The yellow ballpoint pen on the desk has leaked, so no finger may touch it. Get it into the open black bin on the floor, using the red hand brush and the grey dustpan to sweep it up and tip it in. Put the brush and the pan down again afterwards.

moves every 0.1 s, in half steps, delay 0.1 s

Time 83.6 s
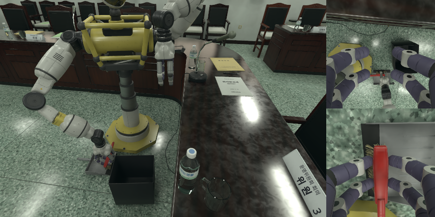C536 R373825490501600506400501504030t529473734i529528733m471528734r471473734e291657480 L506621490507600500493500400050t530538735i529462734m471462735r471538735e576486565

R459498499e462498516
R460496500e454504525
R473488499e462500519
R486478500e476490505
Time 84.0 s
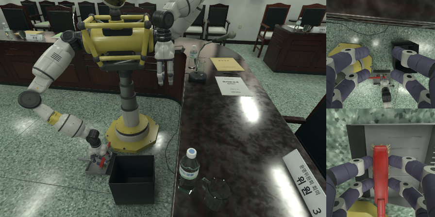C536 R365824490501600507400501504030t529473734i529528733m471528734r471473734e282656483 L506621490507600500493500400050t530538735i529462734m471462735r471538735e576486565

R507460499e489480492
R521450498e498476484
R534444500
R537446500
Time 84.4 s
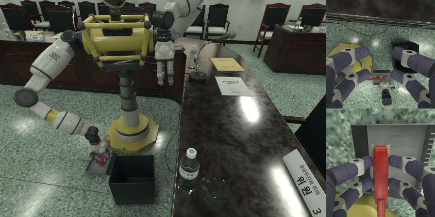C536 R366817490502600506400501505030t529473734i529528733m471528734r471473734e278652483 L506621490507600500493500400050t530538735i529462734m471462735r471538735e576486565

R531458500
R521472498
R510486498
hold
